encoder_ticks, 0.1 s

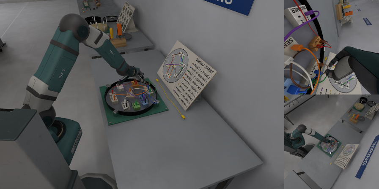R joints 34 37 110 -21 -53, 573 -362 116, 9 -64 -77, 99 10 3, 2, tips 16 34 122, 16 58 123, 7 44 71. Torso joints 625. Base. Camera -340 -405 766, 76 5 -65, 6 -100 0
2430,2468,3298,1814,1447,2,16,34,122,16,58,123,7,44,71,625,0,0,2048

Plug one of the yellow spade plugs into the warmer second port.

2429,2453,3263,1882,1606,13,15,27,124,15,67,125,6,43,74,625,0,0,2048
